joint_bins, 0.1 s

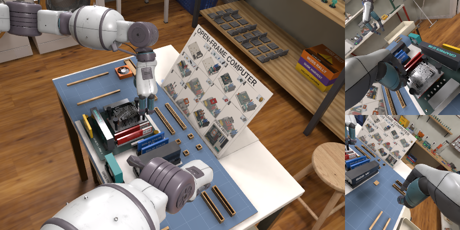R joints 138 69 -129 100 -93 36 -166, 751 -429 181, 0 0 -100, 95 32 0, 8, tips 21 38 153, 23 79 155, 8 55 93. L joints 87 21 -62 73 91 -77 -57, 782 -32 104, 1 0 -100, 15 99 1, 8, tips 22 -44 153, 34 -77 154, 8 -69 154. Torso joints 469. Camera 501 -738 926, 33 58 -75, 91 -41 8

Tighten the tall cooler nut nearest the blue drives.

128 128 128 128 128 128 128 18 128 128 128 128 128 128 128 128 128 128 128 128 128 128 128 128 23 128 130 128 128 126 128 128 126 128 128
